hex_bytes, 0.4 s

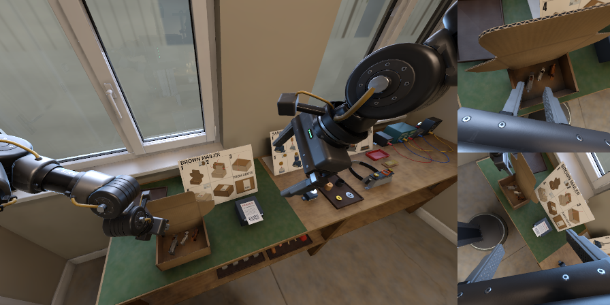R 117 245 245, -32 90 29, 1 -30 95, 110. L -253 596 278, 6 93 37, 99 0 -17, 35. Base. Camera 833, 0 65 76, 100 0 0

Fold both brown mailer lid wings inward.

8008008008008008000007FA7F7801800800800AF86B17F3908
